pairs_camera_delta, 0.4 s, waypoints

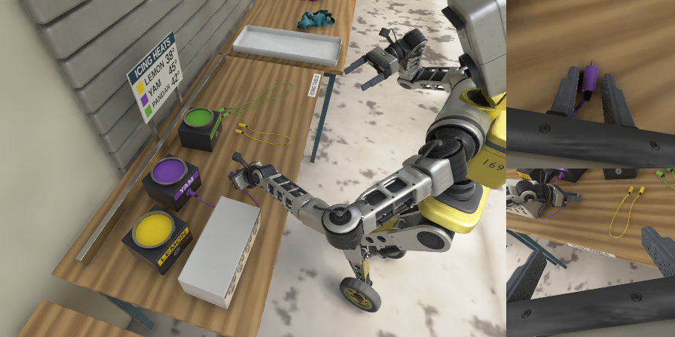R 351 -308 981, -83 51 20, -24 -67 70, 110. L -66 23 1053, -49 0 87, 74 -52 43, 27. Base. Camera 1662, 0 -64 -77

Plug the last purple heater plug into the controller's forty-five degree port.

R: position x=+0 y=+0 z=+0 | L: position x=+0 y=-3 z=-3 grip=-27
